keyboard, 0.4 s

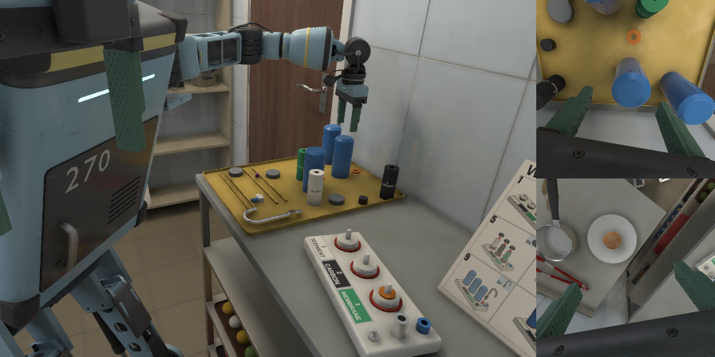R -121 104 222, 0 100 0, 30 0 95, 110. L 249 353 1105, 0 100 0, -27 0 96, 76. Base. Camera 536, 2 44 90, 100 -4 0

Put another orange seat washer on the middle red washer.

L> f14 w9
